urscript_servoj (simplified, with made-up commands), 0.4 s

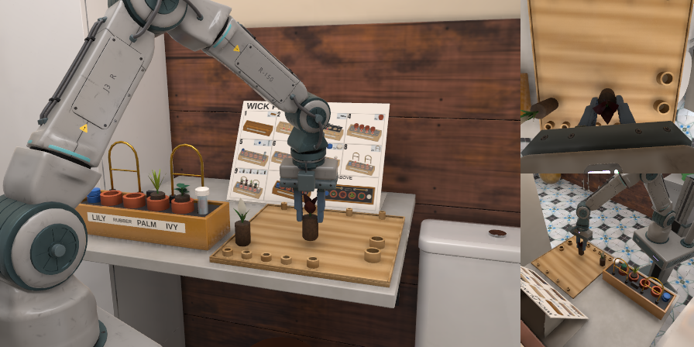R joints -6 31 -20 101 23 45 -55, 600 -65 79, 16 8 -98, 47 -88 0, 32. Torso joints 492. Camera -190 -641 427, 72 65 -25, 67 -75 -2
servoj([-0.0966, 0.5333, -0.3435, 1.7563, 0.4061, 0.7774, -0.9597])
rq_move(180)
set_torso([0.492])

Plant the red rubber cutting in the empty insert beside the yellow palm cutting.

servoj([-0.2957, 0.3753, -0.4422, 1.7844, 0.3168, 0.8814, -0.7053])
rq_move(204)
